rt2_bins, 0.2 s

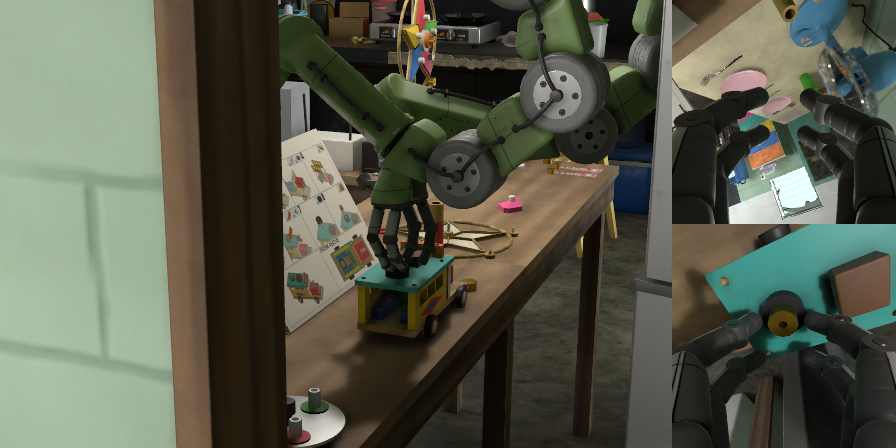R 355 81 137, -12 2 -99, -10 -99 -1, 34, tips 19 -25 147, 18 25 147, -18 25 146, -18 -25 147. L 574 340 323, 68 20 -71, 13 92 38, 25, tips 18 20 147, 18 -21 147, -18 -20 146, -18 20 147. Base. Camera -640 1465 677, 61 -74 -27, -77 -63 -1

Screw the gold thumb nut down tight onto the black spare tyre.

0 127 128 128 128 128 127 228 128 136 128 128 121 128 128 121 128 128 135 128 128 128 128 128 128 128 204 128 128 128 128 128 128 128 128 128 128 128 128 128 128 128
